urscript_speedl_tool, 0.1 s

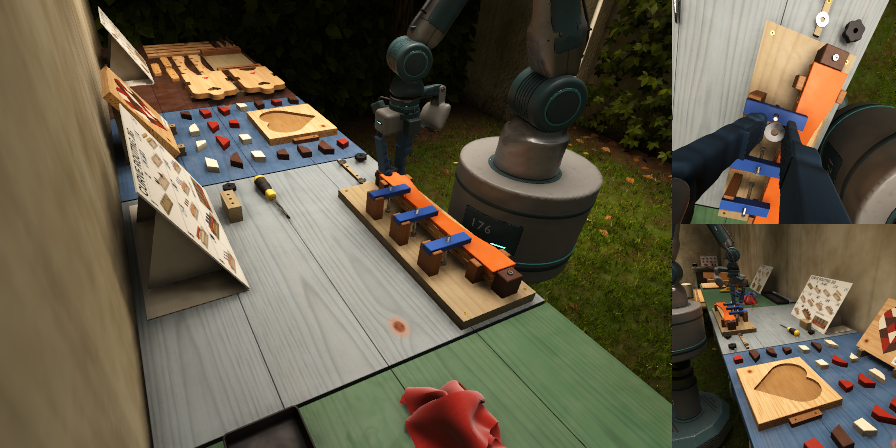R 158 455 880, 2 100 2, 88 -3 47, 23. Base. Camera 597, 2 58 82, 100 -3 0

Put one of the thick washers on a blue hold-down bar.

speedl(in_tool([-0.008, -0.009, 0.079, 0.00, 0.00, 0.00]), a=5)
rq_move(204)
set_base([0.000, 0.000, 0.00])
